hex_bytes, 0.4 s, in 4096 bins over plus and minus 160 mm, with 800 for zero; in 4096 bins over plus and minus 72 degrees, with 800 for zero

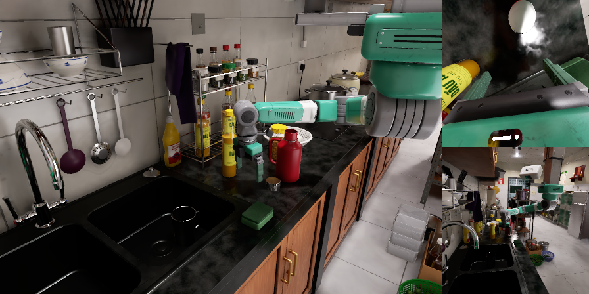R 96 507 943, 8 100 6, 53 1 -85, 110. Base. Camera 1416, 0 40 92, 100 1 0

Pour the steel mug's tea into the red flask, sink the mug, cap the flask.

B479188427ED781980000800800800
